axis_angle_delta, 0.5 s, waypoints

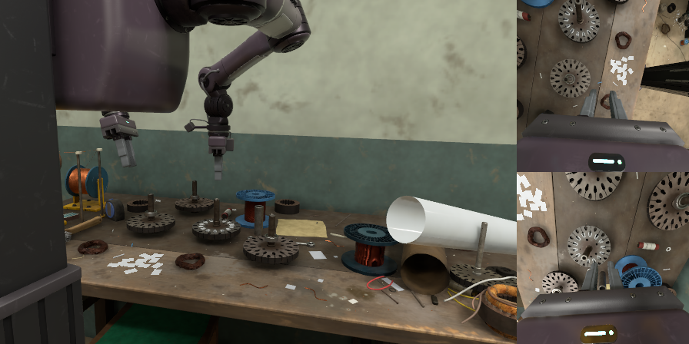R 512 22 939, 0 -1 -100, 92 39 0, 18. L 340 205 987, -6 -33 -94, -95 -28 16, 24. Base. Camera -345 -435 1123, 92 35 -17, 36 -93 3

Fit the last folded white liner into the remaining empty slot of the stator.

done
